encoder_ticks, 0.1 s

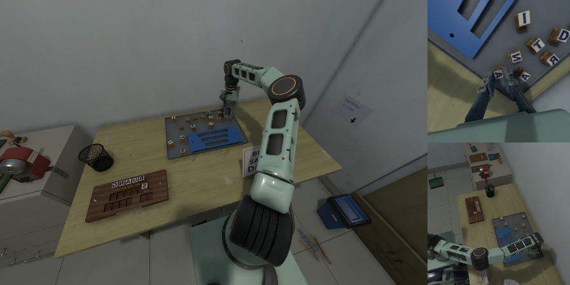R joints 42 67 62 61 -56 79 -134, 651 -170 43, 0 0 -100, 58 82 0, 21. Torso joints 220. Base. Camera -5 113 603, 63 -18 -76, -28 -96 0
2524,2813,2757,2741,1407,2947,519,21,220,0,0,2048

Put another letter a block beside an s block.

2526,2814,2773,2737,1397,2960,520,0,220,0,0,2048
